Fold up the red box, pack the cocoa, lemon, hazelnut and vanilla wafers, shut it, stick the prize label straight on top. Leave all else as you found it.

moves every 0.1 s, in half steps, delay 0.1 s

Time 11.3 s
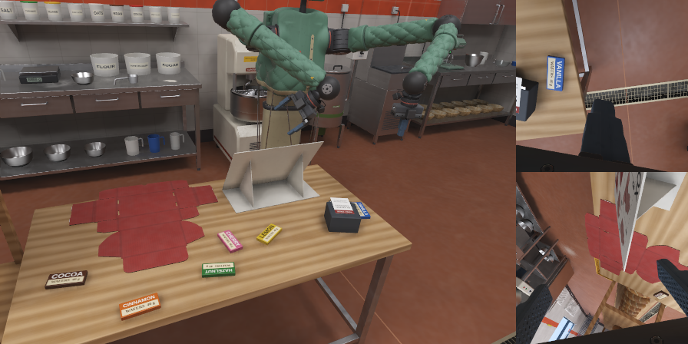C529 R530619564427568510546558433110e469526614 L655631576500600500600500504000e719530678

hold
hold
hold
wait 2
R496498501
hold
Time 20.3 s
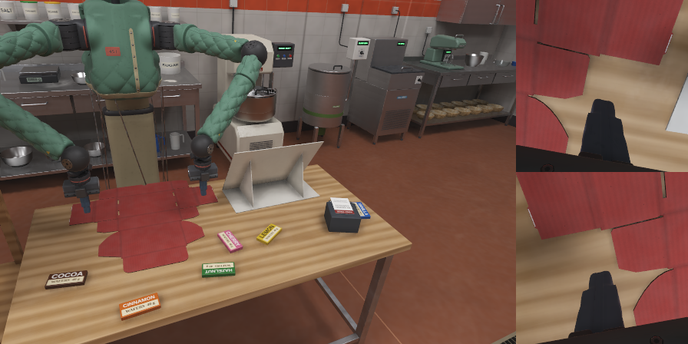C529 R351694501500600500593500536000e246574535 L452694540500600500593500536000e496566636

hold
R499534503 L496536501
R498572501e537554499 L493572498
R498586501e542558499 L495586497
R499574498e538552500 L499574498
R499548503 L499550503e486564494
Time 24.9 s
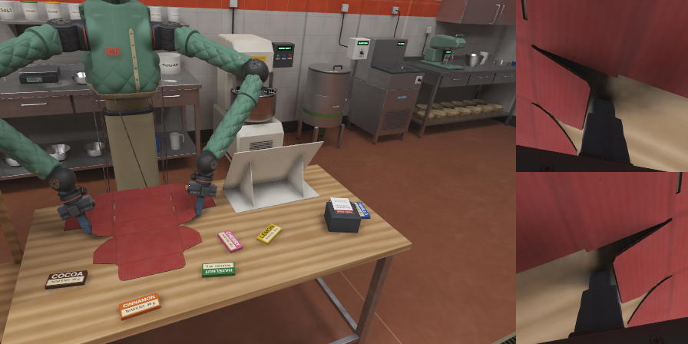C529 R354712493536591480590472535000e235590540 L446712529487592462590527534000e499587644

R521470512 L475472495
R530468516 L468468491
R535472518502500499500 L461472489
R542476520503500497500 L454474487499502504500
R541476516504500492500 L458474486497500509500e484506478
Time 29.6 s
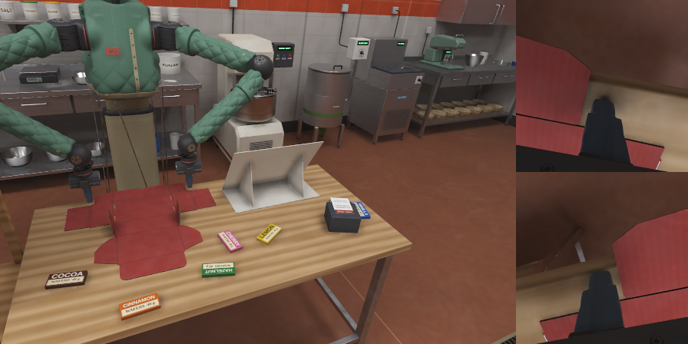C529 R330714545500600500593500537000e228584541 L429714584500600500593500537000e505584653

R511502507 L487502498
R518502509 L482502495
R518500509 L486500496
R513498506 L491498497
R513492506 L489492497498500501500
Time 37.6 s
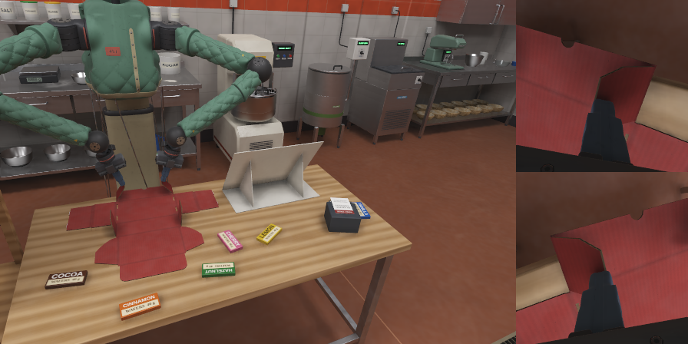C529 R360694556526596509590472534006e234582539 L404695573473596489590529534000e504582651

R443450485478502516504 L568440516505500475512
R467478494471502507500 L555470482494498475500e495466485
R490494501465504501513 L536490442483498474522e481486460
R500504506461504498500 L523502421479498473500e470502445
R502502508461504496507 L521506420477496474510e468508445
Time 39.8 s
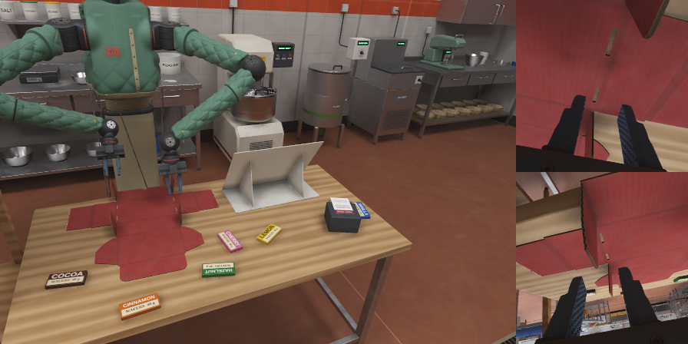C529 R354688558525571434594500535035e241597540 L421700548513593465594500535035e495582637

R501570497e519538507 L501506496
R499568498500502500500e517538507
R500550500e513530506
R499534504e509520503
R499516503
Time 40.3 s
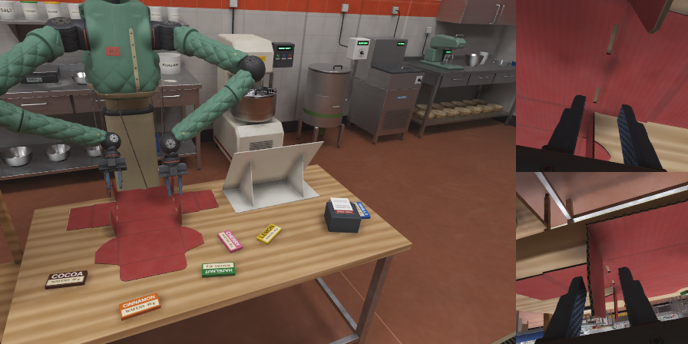C529 R354705557524571434594500534035e244605542 L422701547513593465594500535035e495582637

hold
hold
R501498502500500500465
hold
hold
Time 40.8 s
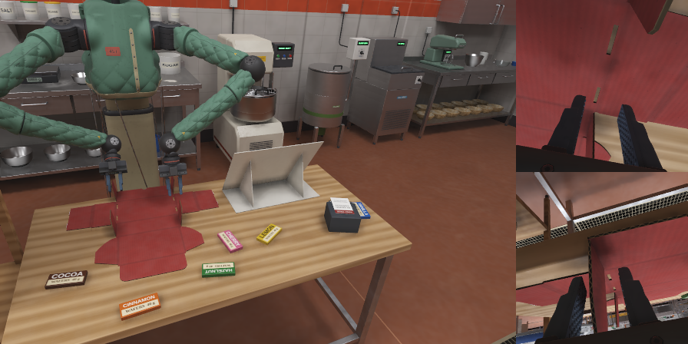C529 R354707557524571434594500534019e244606542 L422701547513593465594500535035e495582637

hold
R498496501503500501500
R499492498514500506500
R502486493526500510500e498460488
R503484491533500511500e501448485
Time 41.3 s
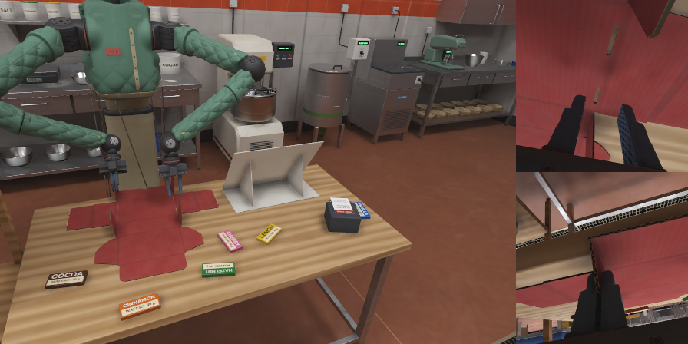C529 R354706556522576439594500534002e243602541 L421701547513593465594500535035e495582637

R504486492533500512500
R504488492531500513500
R503488491531500511500
R503490491533500511500e509460489
R503492491533500512500
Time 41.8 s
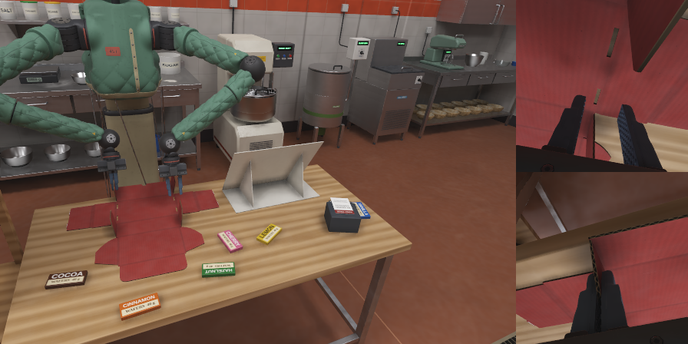C529 R355703554515591460594500535002e243593538 L422701547513593465594500535035e495582637

R503492491531502513500
R503492491531502513500
R503492489531500511500
R505494488531500511500e527480491
R503496491531500513500
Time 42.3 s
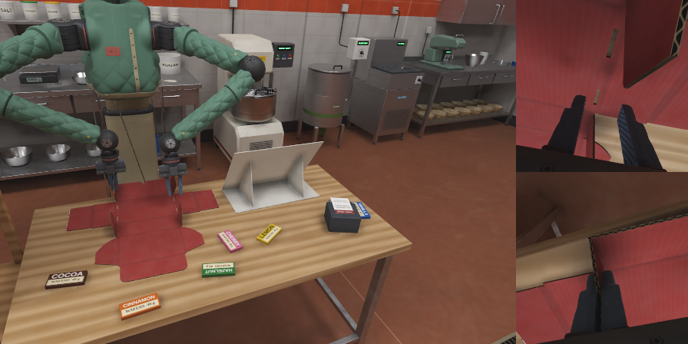C529 R356701550505599488594500535002e245585536 L422701547513593465594500535035e495582637

R505494490531500513500
R505496488533500512500
R505498488534502514500
R505498488536502514500
R505500488536500514500
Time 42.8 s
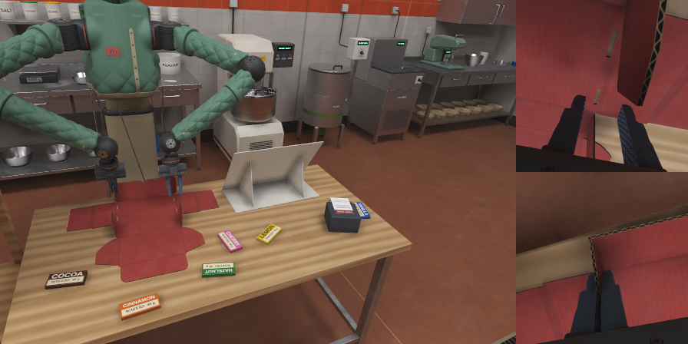C529 R358701546492597521594500535002e252585535 L422701547513593465594500535035e495582637

R504502486536500514500
R505502488536500514500e552536500
R505504488533500512500e557538501
R505506488533500512500e558544504 L499502503
R505506488533500512500 L499530503
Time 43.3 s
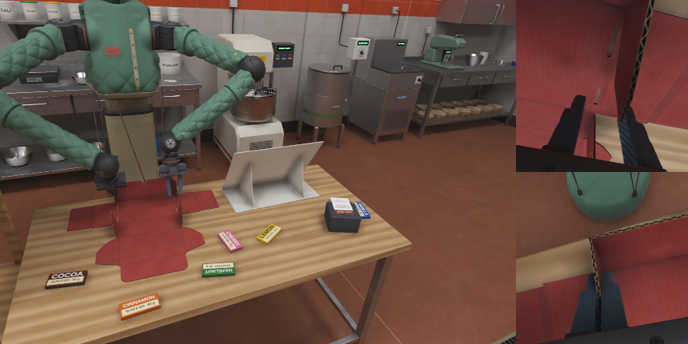C529 R359701542482585549594500534002e260590535 L422701547513593465594500535035e495582637

R503506491531500511500 L499556503
R501506496521500508500 L499554503
R500502500508500504532 L498530501e485522486
L499512503
hold
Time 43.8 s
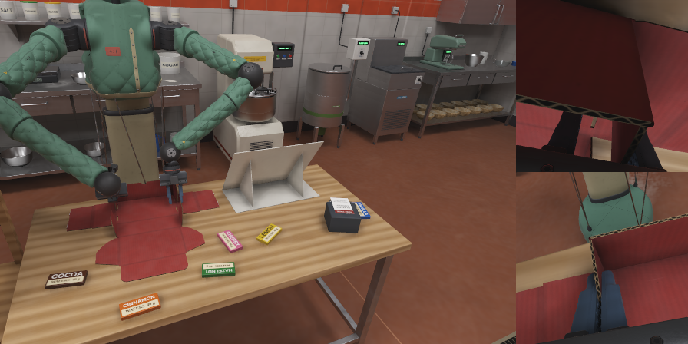C529 R360702540475570567594500534006e269598536 L421712547513593465594500534035e493589636

R496498501497500499500 L499504504
R500492494
R511466467
R524440438e542478495
R532442416497500499500e560482496
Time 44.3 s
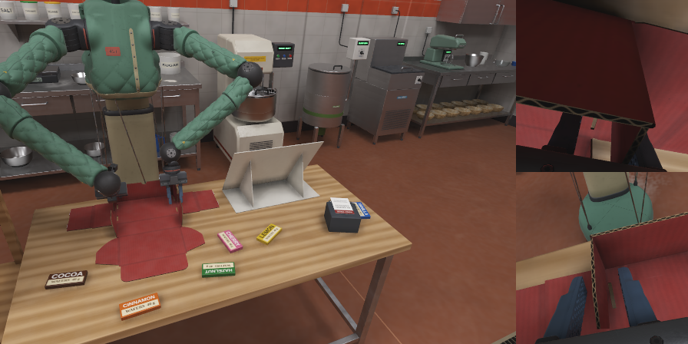C529 R362698535476571567594500534034e272595535 L421712547513593466594500534035e493589635

R535460407493500498500e573492498
R536476402493500498500e585504504
R537482398493500498500e600514510
R536488396493500498500e610520517
R535498405491498499500e619530525
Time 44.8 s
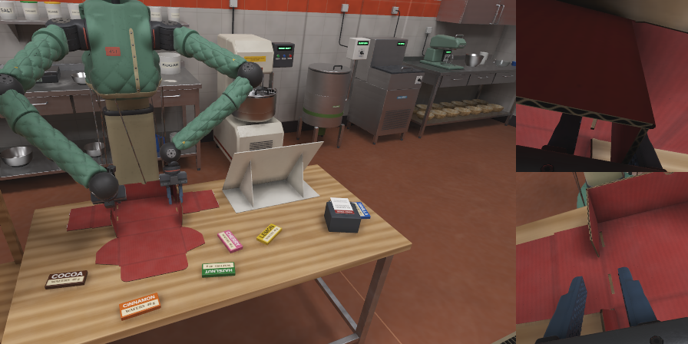C529 R372690508477574564594500534034e290593536 L421712547513593466594500534035e493589635

R525528435493498498500e612548534
R509558470e594562539
R499566496
R494548508
R492526509
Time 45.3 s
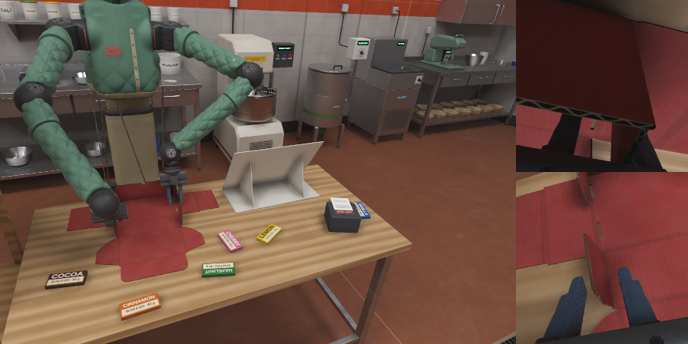C529 R377701496478576561594499534034e304602541 L421712547513593466594500535035e493589635

hold
R497498503498500501500
hold
R499500503
R500510500
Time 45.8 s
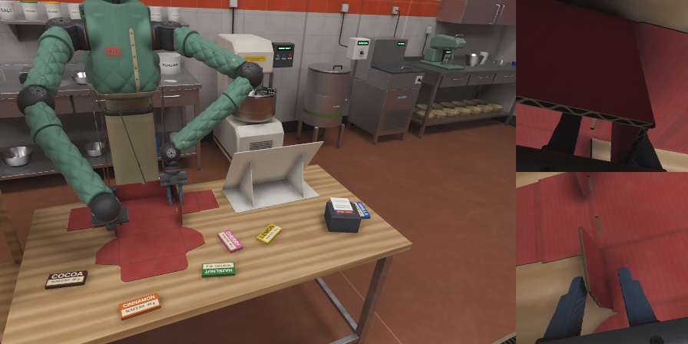C529 R376703496478576561594500535034e304603541 L421712547513593466594500535035e493589635

R499518498
R498512501
hold
hold
R497496503497500499466
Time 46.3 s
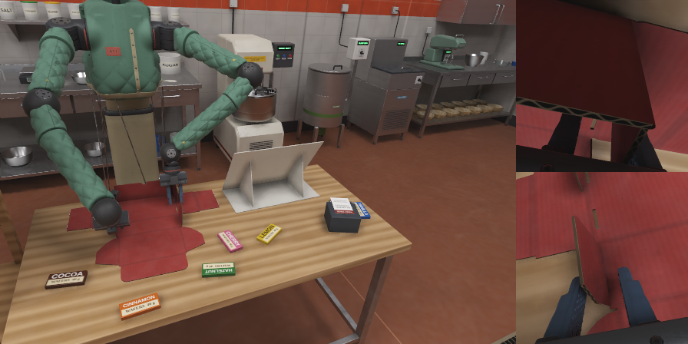C529 R377706496478576561594500535034e307606543 L422712547513593466594500535035e493589635

hold
R497496503500500500500
hold
hold
hold
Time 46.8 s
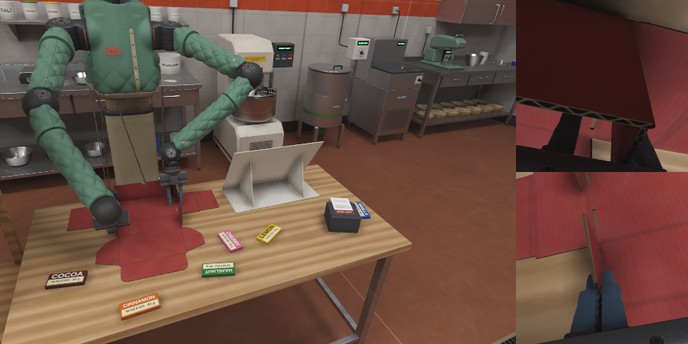C529 R377706496478577560594500535003e307605543 L421712547513593466594500535035e493589635

R494496502496500499500
R495494504488500495500
R494490506483500493500
R494490506481500493500
R494488508481500493500e482480489
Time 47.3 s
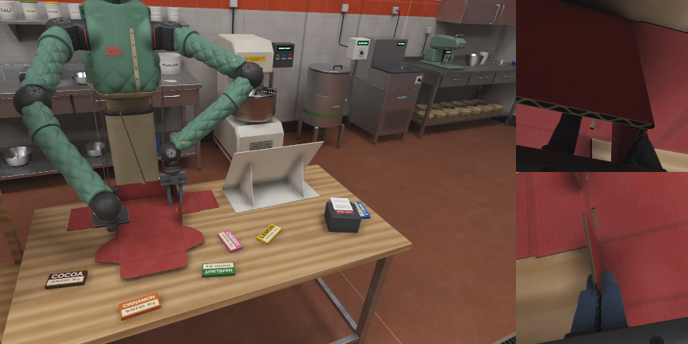C529 R376705497480582553594500535003e297600539 L422712547513593466594500535035e493589635

R496488508479500492500
R495486510476500491500
R495486512474500490500
R494486513471500488500
R494486513471498488500
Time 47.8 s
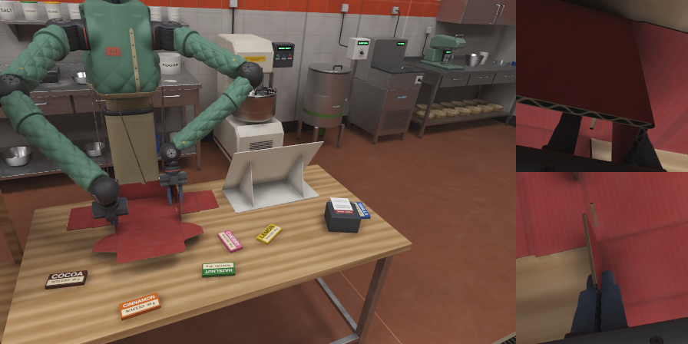C529 R376703499487593535594500534003e282590534 L421712547512593466594500534035e493589635

R494486514469498489500e467470494
R495486516467500488500e467466494
R493486519467498488500e467472496
R493488519469498487500e474476498
R493490519469498487500
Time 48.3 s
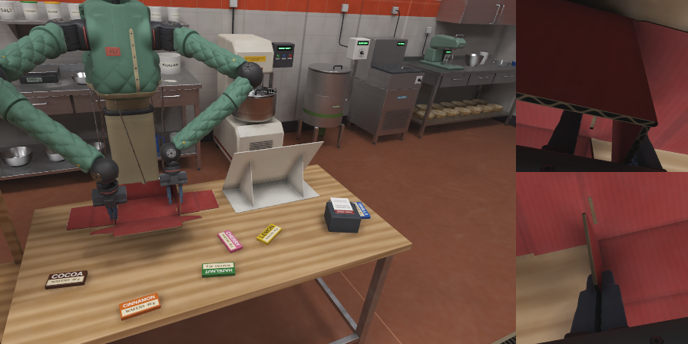C529 R374700502497600506594500534003e270578533 L421711547512593466594500534035e493589635

R493492519467498488500
R493494519467500488500
R493494517469500489500
R493496517471498488500e494502500
R493498517472498490500
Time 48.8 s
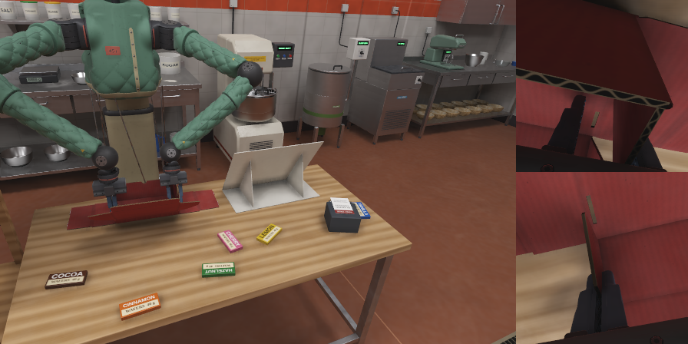C529 R373698506507598479594500534003e263574532 L421711547512593466594500534035e492588635

R493500517472500490500
R493500517472500490500
R493502517474500490500
R493504517474500491500e495532504
R493506517474500491500e499536504
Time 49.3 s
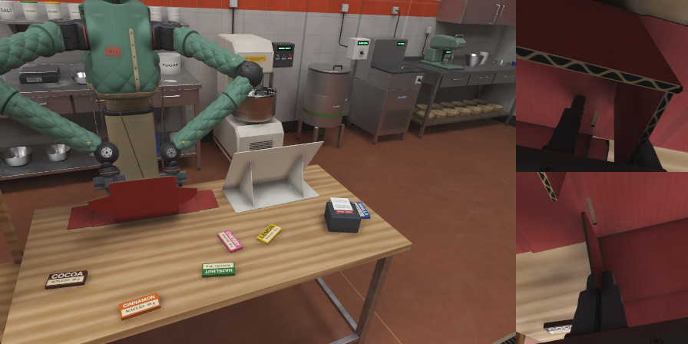C529 R371698511518586452594500534003e257578534 L421711547512593467594500534035e493588635

R493508517474498491500e496540506
R493510517472498490500e496548508
R492512515472500490500e501550508
R494514513477500493500 L502508499
R497512509482500495500 L506508494
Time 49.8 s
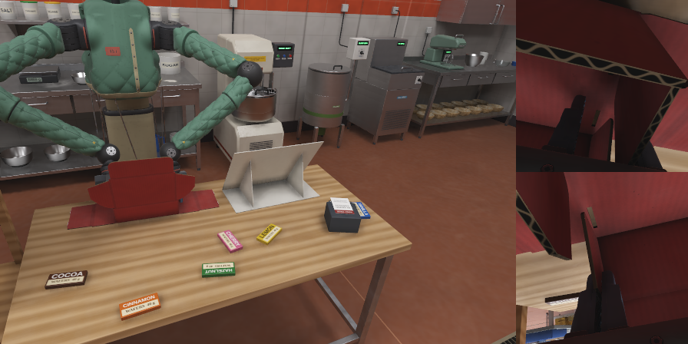C529 R370698515525570433594500535003e254586535 L421711547512593467594500534035e492588635

R497512505491502497500 L506506494496500499465
R499510503497500499500
hold
L501502502
hold
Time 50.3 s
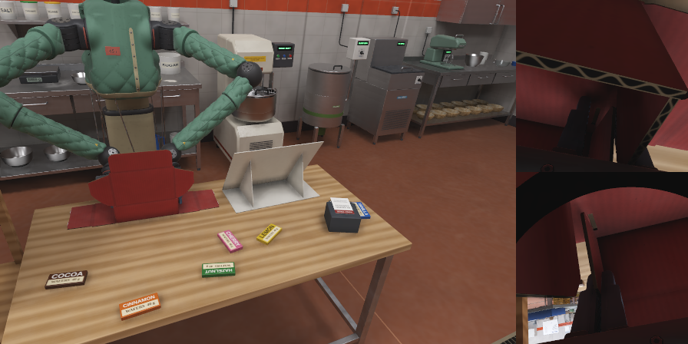C529 R369699516528562426594499535002e253591536 L422712545513593466594500535015e492589635

hold
R499508498503502503532
hold
R499508498503500501500
hold
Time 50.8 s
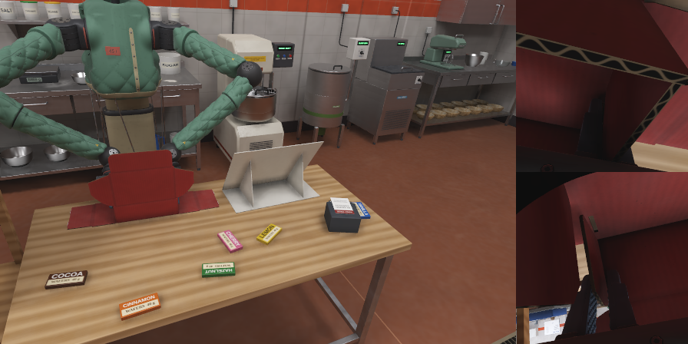C529 R369700516527562427594500534033e254592536 L422711545513593466594500534003e492589635

hold
hold
hold
R499498503
hold
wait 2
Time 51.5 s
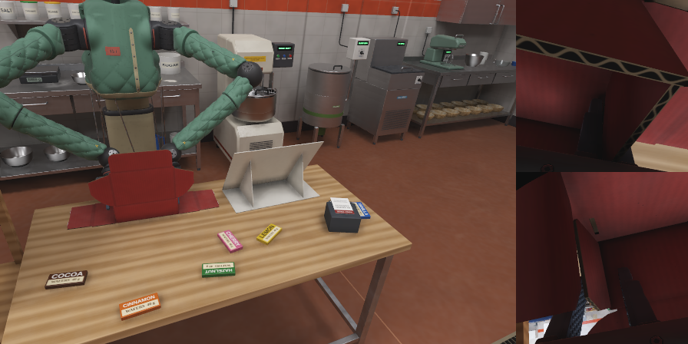C529 R369700516527563427594500535034e253592536 L422711545513593465594500534003e492589635

R483472531502500499500e485486499
R461448555506498498493e458470501
R432454543514496491500e415464510
R410476514525496486487e381464523
R398488495531494484500e364462535
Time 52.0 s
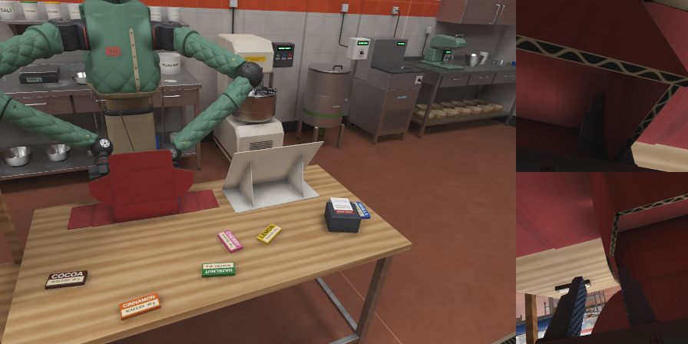C529 R356692524532568435593491536021e235584539 L422711545512593465594500534003e492589635

R398494491531494484494e374460540
R398494489532494483500e372474554
R401494487532494483494e373482562
R400492488531494484500e391474560 L503500503497498503500
R405492491531494486500e411474556 L503494503496498506500
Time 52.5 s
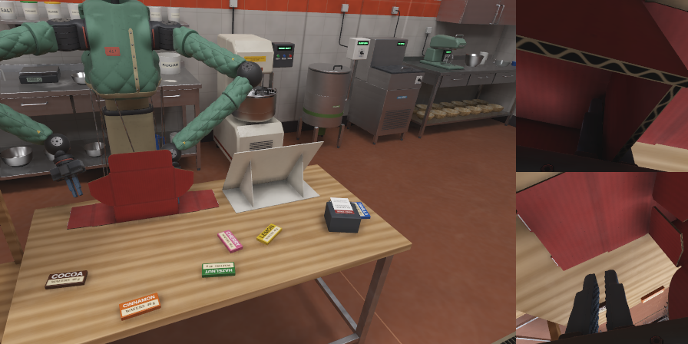C529 R329691520547578459587466535009e199576555 L422711545512593465594501535003e493589636

R417494491527494487500e432474545 L503490503496500508500
R428496492524494488500e455472531 L501488504496500508500
R444502490522496489491e483472512 L501488502
R474532485518498490500e520492483 L501490502497500505500
R511564482513498494500e556522457
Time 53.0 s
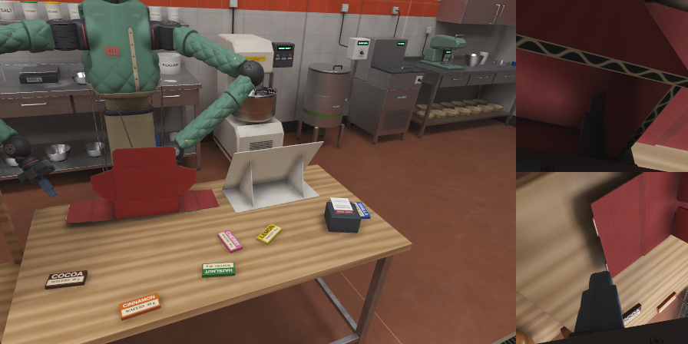C529 R312693517557579478581449529000e187571564 L422709545508593463593506535003e495589639

R540576481e570548450
R552570485e570560457
R544556494e555558470 L501498504
R529536499e541540478
R513516502e532516481
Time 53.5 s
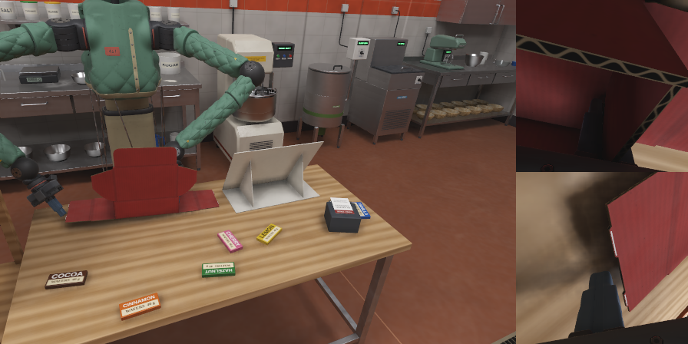C529 R321710512558579481580448528000e198584557 L422710545507593463594507535003e495589639

Re526502483
hold
hold
hold
hold
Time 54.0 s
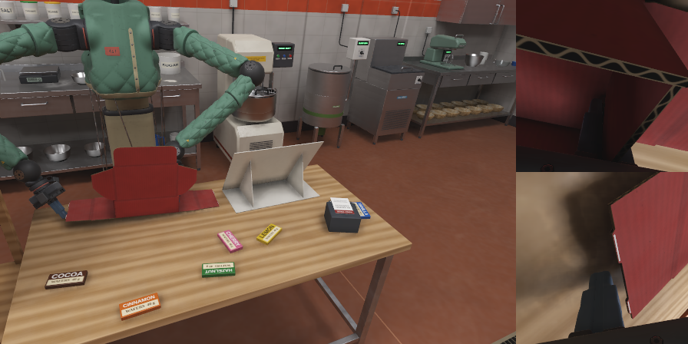C529 R322711512558579481580448528000e199585556 L422709545507593463593507535003e495589639

L501498502
L501500502
hold
hold
R506496504
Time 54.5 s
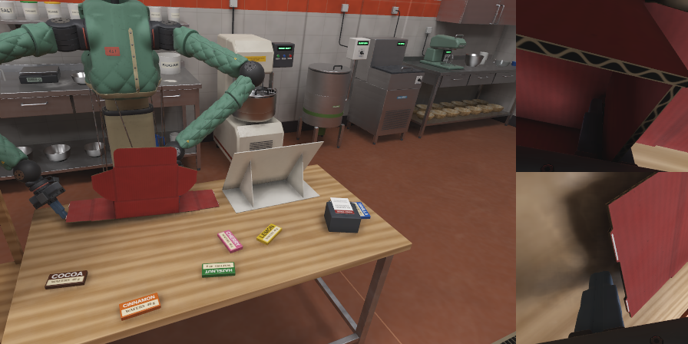C529 R322711512558579481580448528000e199585556 L423710545507593463593507535003e495589639

R518484509499500503500
R528472514497498505500
R530458516498498507500 L501502502501500497500
R535442516497500511500 L498506501501500496500
R539434517497500516500 L494508500500502494500
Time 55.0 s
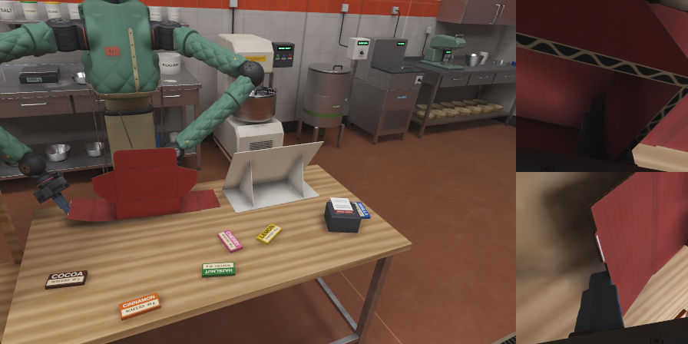C529 R327702514553582479583453529000e199583556 L423711545511593464593503535003e494589637

R543430518495498518513 L494508502501502496500
R550432520495498518500 L494506502
R555440522495500518539
R560454525494500521500e576482457
R567464525494500521538e590484452
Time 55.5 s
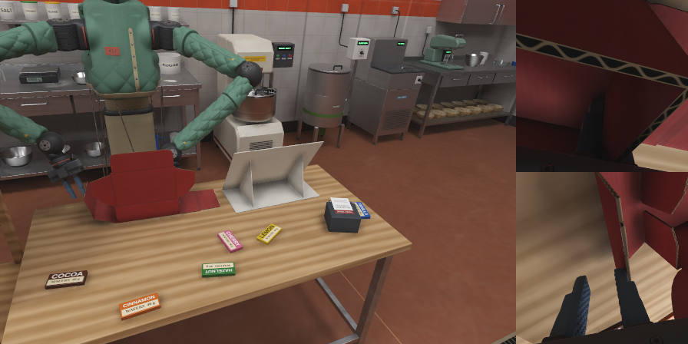C529 R340687519539589476590470532039e209577549 L423711545513593466594500535003e493589636

R572474527494500521500e598490452
R572488527495500518532e599496456
R567504525500500506500e580510468
R562516522503500495509e559528481
R551532521502500493500e550536486
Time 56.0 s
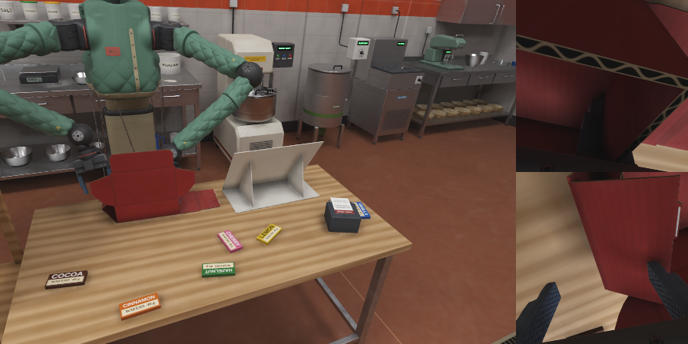C529 R357685524529592474592479532095e227575541 L423712545513593466594500535003e493589635

R543542518500500494500e551538488
R534540514e548538491
R528530514500500500484
R525522513499498503500
R522522510498500507466
